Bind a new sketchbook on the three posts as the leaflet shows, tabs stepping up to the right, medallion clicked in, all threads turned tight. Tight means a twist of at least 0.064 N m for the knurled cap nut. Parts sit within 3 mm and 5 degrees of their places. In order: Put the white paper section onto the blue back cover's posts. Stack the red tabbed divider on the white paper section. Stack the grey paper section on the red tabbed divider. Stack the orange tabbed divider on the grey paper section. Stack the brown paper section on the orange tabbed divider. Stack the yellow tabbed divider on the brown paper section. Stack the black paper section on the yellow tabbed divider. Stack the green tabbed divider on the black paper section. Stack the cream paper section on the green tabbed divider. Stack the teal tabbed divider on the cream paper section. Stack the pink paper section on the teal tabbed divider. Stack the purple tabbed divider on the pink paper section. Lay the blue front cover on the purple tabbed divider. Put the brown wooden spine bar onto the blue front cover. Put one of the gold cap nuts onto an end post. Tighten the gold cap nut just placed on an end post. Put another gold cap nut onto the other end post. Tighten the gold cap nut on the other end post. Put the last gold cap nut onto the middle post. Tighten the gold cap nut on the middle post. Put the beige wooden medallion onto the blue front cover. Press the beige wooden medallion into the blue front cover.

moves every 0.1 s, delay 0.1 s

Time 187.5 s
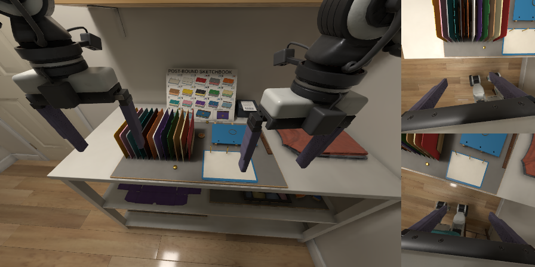C541 R541564295500600500600500507128e613509277 L446560306500600500600500508128e386504262

hold
B495500495
B482500481
B466501465
L502498497 B454502453
R501499497 B450502449
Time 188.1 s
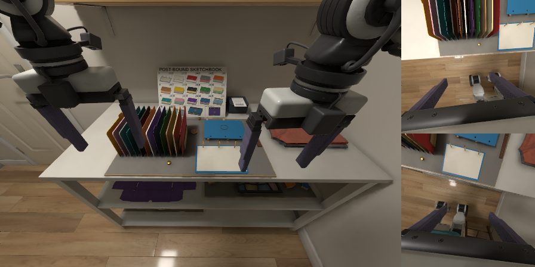C541 R541564295500600500600500507128e613509277 L446560306500600500600500508128e386504262

B455502453
R500500501 B466501465
B482501481
B500500489
R498501503 L498502502 B516500480
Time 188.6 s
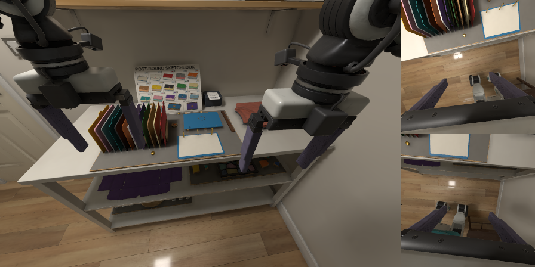C541 R541564295500600501600500507128e613510278 L446560306500600500600500508128e386504263

L500501503 B526499463
R501501502 B531499453
R502500500 B529499455
B520499468
B508500486
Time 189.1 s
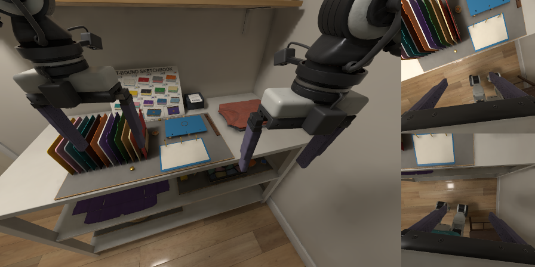C541 R541564295500600500600500507128e613509277 L446560306500600500600500508128e386504262

R499499498 L499499497
hold
hold
hold
hold
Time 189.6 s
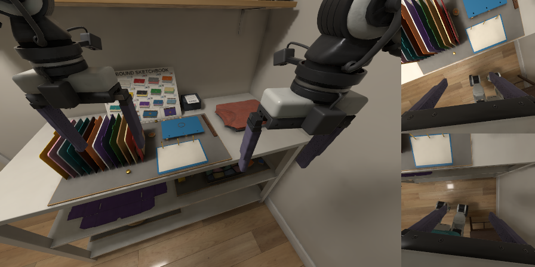C541 R541564295500600500600500507128e613509277 L446560306500600500600500508128e386504262

hold
hold
L502501499500500499500
L505501498499499498500
L508502496498497495500
L513503493497496493500e498501498
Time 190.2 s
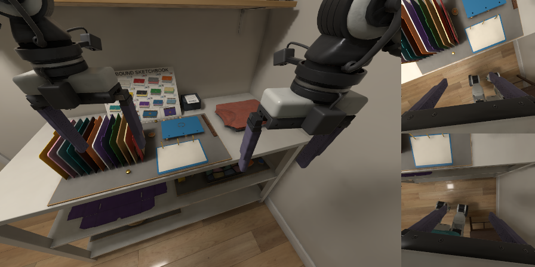C541 R541564295500600500600500507128e613509278 L447560305502600499600498509128e385505262

L518503491495495491500e498499497
L523502489494494488500e497501497
L527501487493492485500e495503496
L531499486491489484500e495504496
L535495486489487482500e495503495
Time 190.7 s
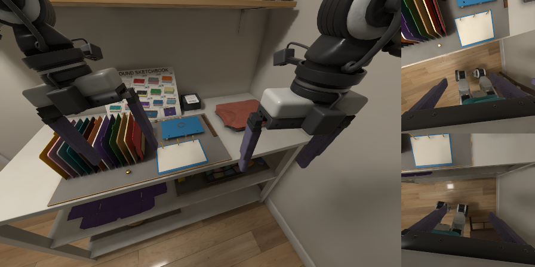C541 R541564295500600500600500507128e613510277 L459562299525596490595478522128e384506260

L538490487487485480500e494504494
L539484488485483478500e492506493
L539479491483480477500e492506493
L539473496480477476500e492506493
L537467503477475476500e492507493
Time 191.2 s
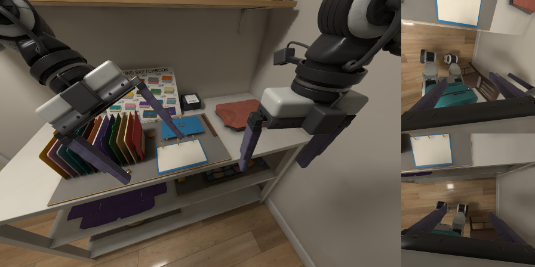C541 R541564295500600500600500507128e613509277 L481554293564575481568457560128e380508257

L532462512474473475500e492508492
L525460522471471474500e491508491
L517459532469469475500e490509490
L507461542466467475500e491509490
L497466550463467475500e492509491
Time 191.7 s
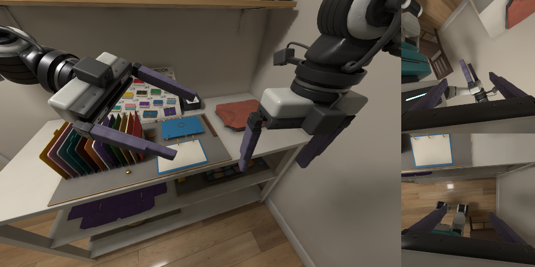C541 R541564295500600500600500507128e613510277 L494533304595530499506484599128e376511252

L487473556460468475500e493509493
L478482559458469475500e495507494
L471491560457470476500e496505495
L466502558456471476500e496505496
L461514554456471475500e497506498
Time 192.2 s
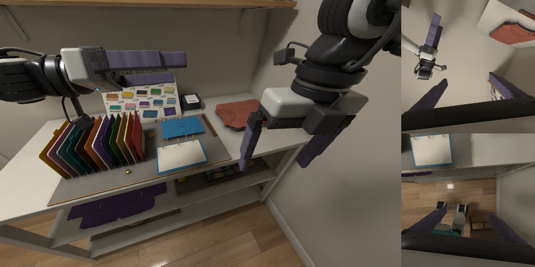C541 R541564295500600500600500507128e613509277 L484522336589503545463565567128e373514249

L458526547455472475500
L456537538453473475500
L455547529452472475500
L454553520451470476500
L454553510452469476500
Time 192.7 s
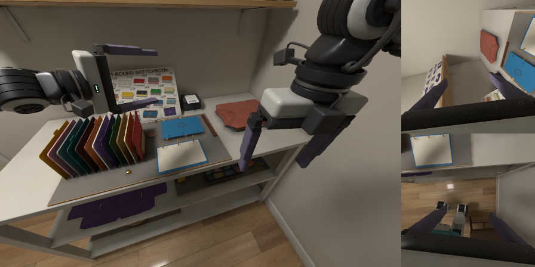C541 R541564295500600500600500507128e613509277 L461542357560525576495596473128e372516248

L456543503457468479500e498504499
L458531498463468482500e499504501
L460521494469468485500e500501501
L461515490473468486500e501499501
L464512485475468487500e501498501
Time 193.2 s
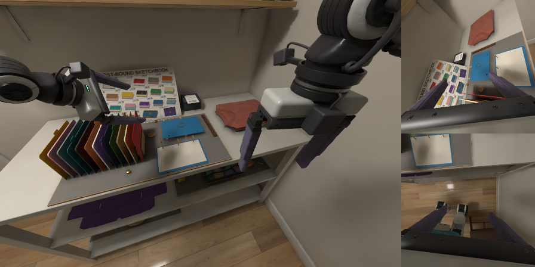C541 R541564295500600500600500507128e613509277 L437560356531563572556549433128e371517248

L467509482477468489500e501499502
L470507479479469490500e501499502
L472505476481471492500e501498501
L475504474483472493500e501498501
L478502474484474494500e501500502
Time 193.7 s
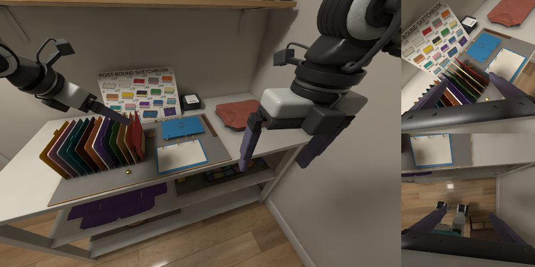C541 R541564295500600500600500507128e613509277 L420565345509584553594511467128e372517248

L481500474485476495500e501499502
L484499475487478496500e501500502
L486498477489480498500
L487498479490483499500
L490496481491485499500
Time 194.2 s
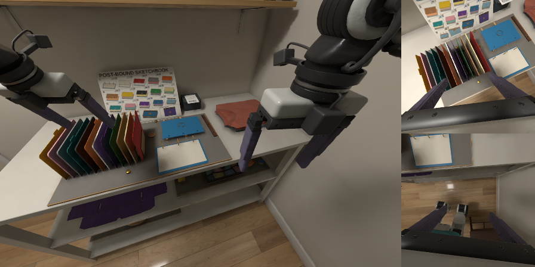C541 R541564295500600500600500507128e613509277 L411564331498595532600499508128e372517248

L492497483493487499500e500501501
L494497486495490499500e500502501
L494498490495493500500e500501501
L496498493497495500500
L499500496498497500500
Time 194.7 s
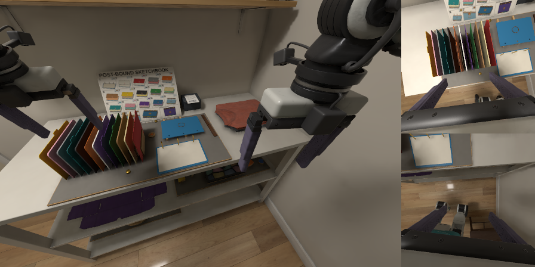C541 R541564295500600500600500507128e613509277 L407563323494598521596500528128e372517248

hold
hold
R495501509501499501460 L496500512500500500460
R489501518501498502460 L492499523500500500460
R483502527502496504460 L491500531500500500460
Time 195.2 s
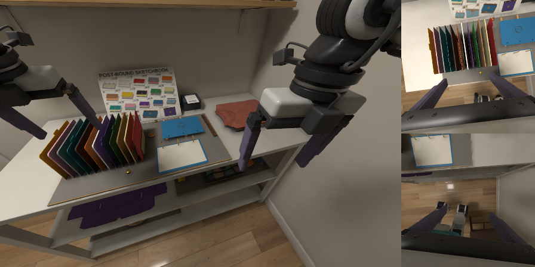C541 R539564298499600501600501508128e611510280 L406562326494598520595500530127e373516252

R478502532503495505500 L490500533501500500460
R474501537504495506460 L491500531501500500460
R472501542504495507460e482502515 L492500526501501500460
R470502545505494507460e481502515 L495500516501501501461
R469502546505494508460e480505516
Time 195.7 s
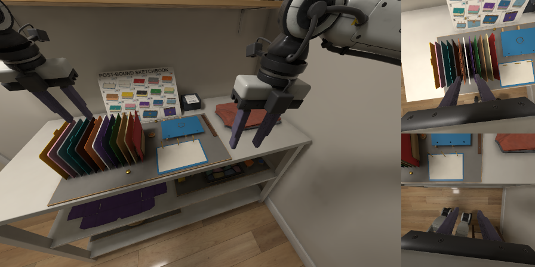C541 R526565317489599505598510518037e602511288 L401562341495598520596499529025e379515260

R468502546506494508473
R468502546506493508500
R468501546506493508500
R468501546506494509500
R469502545506495508500
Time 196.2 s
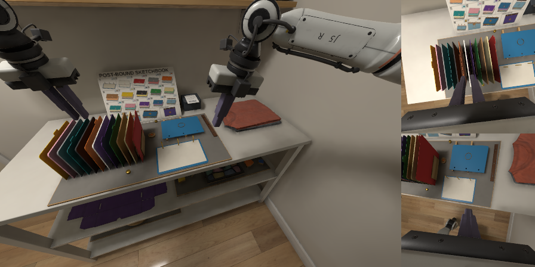C541 R509566342474596511592522531000e588517297 L401563342494598520596500529016e379515260

R471502543506495507500
R473501539506495507500
R476501534505496506500
R481500528504497505500
R486500521503498504500
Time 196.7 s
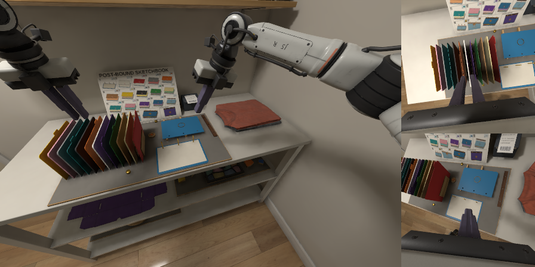C541 R494568363461591515586530542000e573522302 L401563342494598520596500529016e379515260

R492500512503499502500
hold
hold
R501500501500500500500
hold
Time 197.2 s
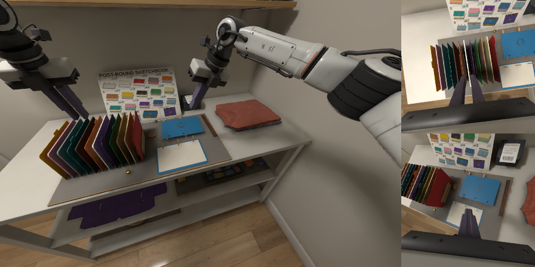C541 R491568367459589517584531544000e571523303 L401563342494598520596500529016e379515260

hold
L500501500
R500505499e501502499 L500505500e501503500
R500513500e501510499 L500513500e501511500
R500520500e501518500 L500520500e500518500
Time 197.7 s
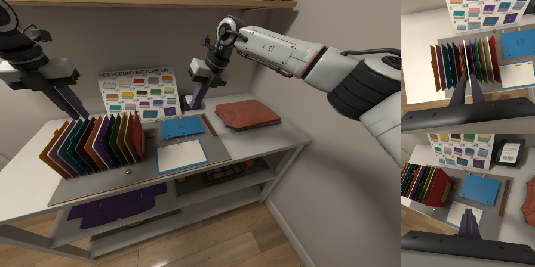C541 R492568367459589517584531544000e571523303 L401563342494598520596500529016e379516260

R500523500e501521500 L500524500e500521500
R500524500e501522500 L500524500e500522500
R500520500e500521500 L500520500e501521501
R500512500e499516500 L500512500e502516501
hold
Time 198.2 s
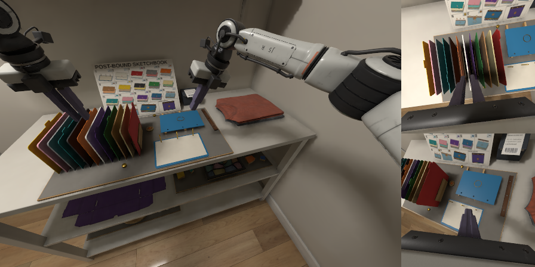C541 R492568367459589517584531544000e571523303 L401563342494598520596500529016e379516260

hold
hold
hold
hold
hold
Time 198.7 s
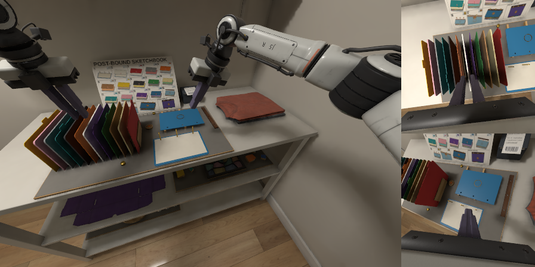C541 R492567367459589517584531544000e571521303 L401562342494598520596500529016e379514260

hold
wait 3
L499516508499499500500
L497532514
L497536513
L498529508
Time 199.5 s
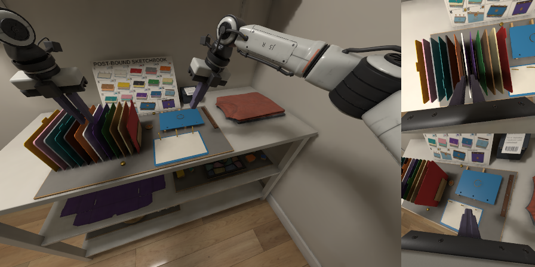C541 R492567367459589517584531544000e571521303 L400573346494598519595501530016e380518263

L499516503501500499500
hold
L500500500
L500500500500500500484
hold
hold
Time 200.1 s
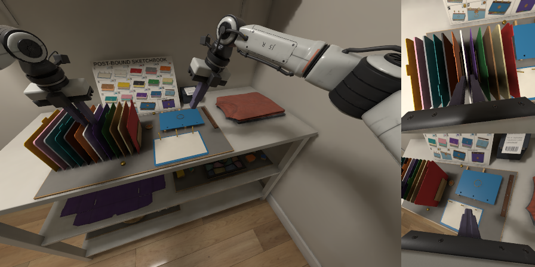C541 R492567367459589517584531544000e571521303 L400577347494598520595499530016e379520263

hold
hold
hold
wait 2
L500489500501500500500
L500477501503500501500
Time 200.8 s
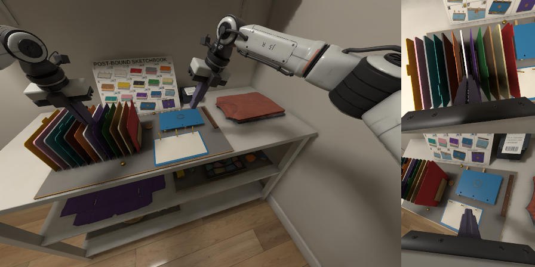C541 R492567367459589517584531544000e571521303 L400576347494598520595500530003e379520263

R500500500 L500463502507500502500e499485493
L499455503510500503500e497484488
L496448503514501502500e493488483
L493446504517502501500e490492479
L492445504518503501500e489494477
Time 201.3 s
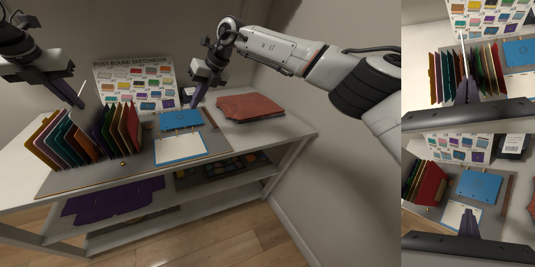C541 R492567367459589517584531544000e571522303 L398551348491591541596497528003e377513255

L493446505519503501500e490497479
L497450508519504500500e492499483
L501456511518504498500e493501486
L510465514518505497500
L518476516518505496500
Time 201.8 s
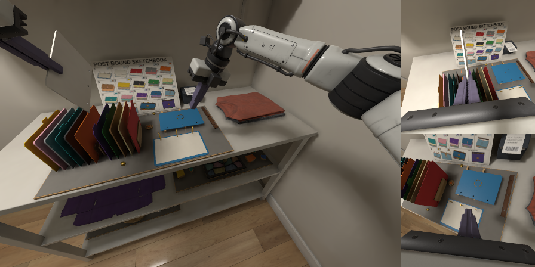C541 R491568367459589517584531544000e571522303 L398526353496572570598487518003e372513247

L526488519518505495500
L531497521517505494500
L537504521517506493500
L540510519517506492500
L543516516516506491500
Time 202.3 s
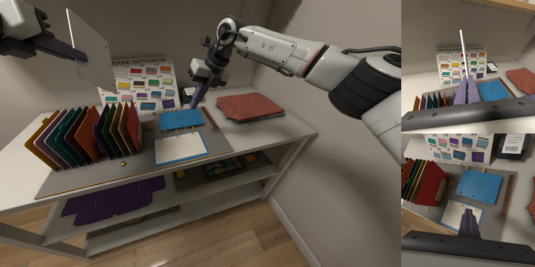C541 R492568367459589517584531544000e571522303 L416525364511545589596473502003e370521246

L544519513515507490500e499514504
L544520508513507489500
L543521503512507487500
L541521497509506485500
L539521492507505483500
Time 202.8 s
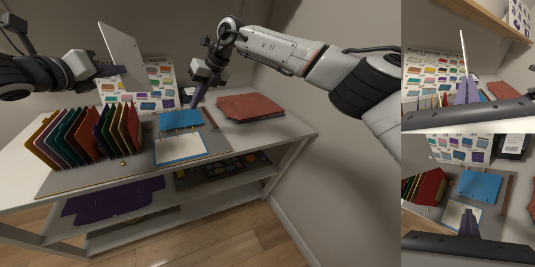C541 R492567367459589517584531544000e571522303 L440536368529518594587453483003e369531249

L536522487505503482500
L533526483503500482500
L529531482503497483500e509537511
L527535483503494483500e513541514
L526538484504492483500e520548517
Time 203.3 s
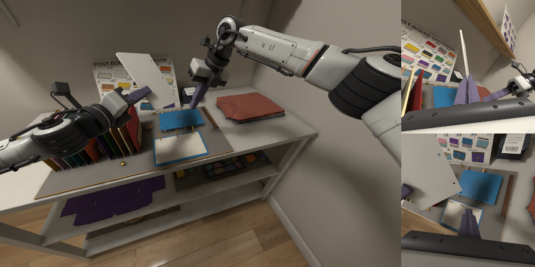C541 R491567367459589517584531544000e571522303 L457552359529502596567429481003e373551255

L526539486505491483500e528553518
L528537487505490484500
L530535487504489486500
L531532487503488487500
L531529487502488487500e556546511
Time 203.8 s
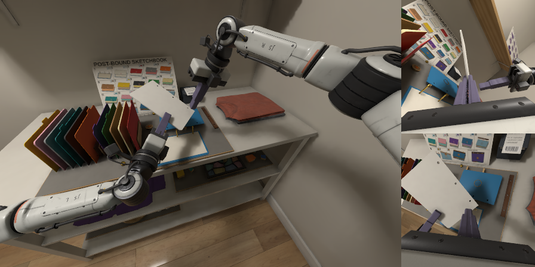C541 R492568367459589517584531544000e571522303 L473572352508488599547413486003e395581264

L529523488501487487500e558537509
L526518489500487487500e558530505
L522514489498487488500e556524502
L518511490497487488500e554523495
L513507492496487488500e554523485
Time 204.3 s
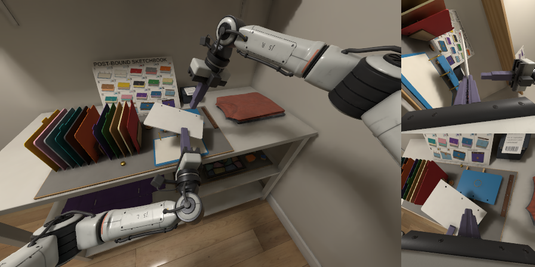C541 R492567367459590517584531544000e571522303 L486581345480491598527404497003e427598266

L509505494495487488500e553520479
L505504496495487488500e550515479
L502505497495488488500e545507485
L500506498495488488500
L499507498495489489500
